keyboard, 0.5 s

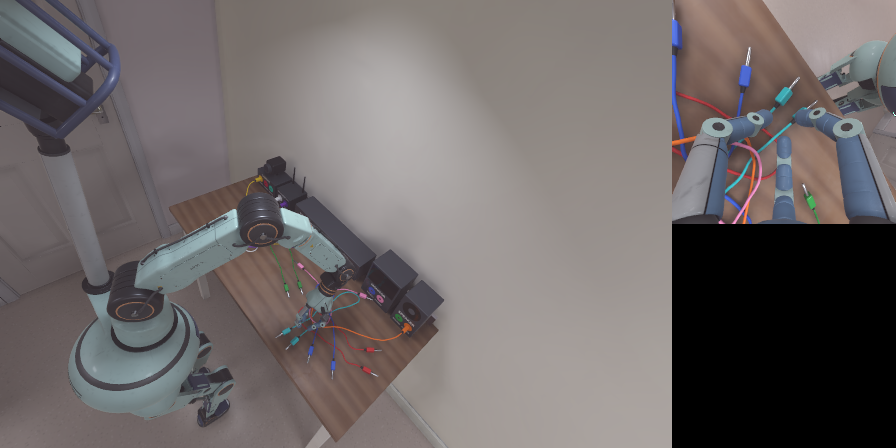R 76 1014 469, -34 86 -38, -87 -13 48, 30, tips 0 -23 147, 20 11 146, -19 11 146. Base. Camera 1889, 13 72 68, 98 -18 0

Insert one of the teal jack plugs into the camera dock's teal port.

> d2 f30 s4 i1 q8 j9 x1
